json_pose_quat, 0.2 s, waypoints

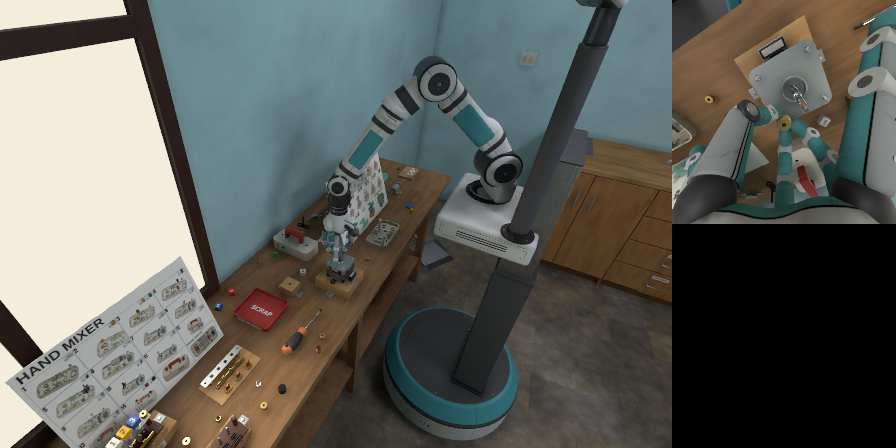R 459 304 122, -6 12 -99, 99 17 -4, 18, tips 0 -17 147, 111 -36 131, 10 14 147, -9 15 148, -110 -36 132. Base. Camera -25 1137 958, 41 -69 -60, -85 -52 2
{"arm": {"position": [0.459, 0.304, 0.122], "rotation": [0.062, -0.646, -0.761, -0.026], "gripper": 0.018, "thumb": [0.000, -0.017, 0.147], "index": [0.111, -0.036, 0.131], "middle": [0.010, 0.014, 0.147], "ring": [-0.009, 0.015, 0.148], "little": [-0.110, -0.036, 0.132]}, "base": [0.000, 0.000, 0.000]}

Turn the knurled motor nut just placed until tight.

{"arm": {"rotation": [0.066, -0.452, -0.890, -0.011], "gripper": 0.025, "thumb": [0.000, -0.020, 0.146], "index": [0.110, -0.036, 0.132], "middle": [0.012, 0.016, 0.146], "ring": [-0.011, 0.018, 0.147], "little": [-0.110, -0.036, 0.131]}}
